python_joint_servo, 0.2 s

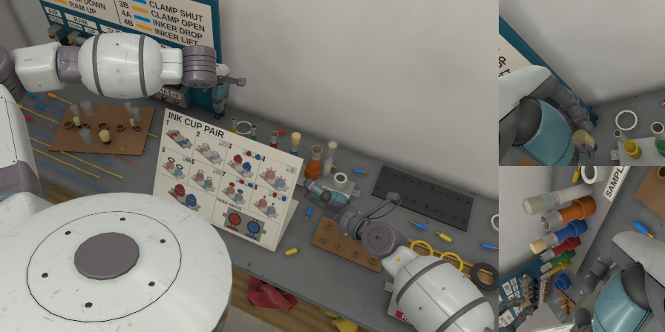R joints 91 58 -87 118 -56 16 -84, 630 4 189, -2 97 26, 45 24 -86, 11, tips 24 36 133, 26 80 136, 9 55 93. L joints 132 63 -106 116 59 -81 85, 715 332 230, 0 0 -100, -88 -48 0, 15, tips 22 -40 153, 34 -75 155, 9 -76 154. Torso joints 464. Base. Camera 40 -209 1059, 51 33 -80, 55 -84 1
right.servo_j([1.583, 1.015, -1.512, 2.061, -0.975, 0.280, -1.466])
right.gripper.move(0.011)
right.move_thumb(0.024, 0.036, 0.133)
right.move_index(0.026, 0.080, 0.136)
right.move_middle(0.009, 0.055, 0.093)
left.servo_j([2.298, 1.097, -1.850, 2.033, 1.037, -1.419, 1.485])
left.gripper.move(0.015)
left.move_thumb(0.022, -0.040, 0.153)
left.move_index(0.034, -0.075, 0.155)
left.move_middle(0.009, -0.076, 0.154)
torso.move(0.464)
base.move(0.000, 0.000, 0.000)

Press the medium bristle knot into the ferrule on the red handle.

right.servo_j([1.578, 1.015, -1.511, 2.059, -0.974, 0.279, -1.469])
right.move_index(0.026, 0.080, 0.135)
left.servo_j([2.286, 1.011, -1.820, 2.007, 1.060, -1.393, 1.449])
left.gripper.move(0.001)
left.move_thumb(0.023, -0.047, 0.151)
left.move_index(0.033, -0.070, 0.153)
left.move_middle(0.009, -0.073, 0.153)
torso.move(0.466)
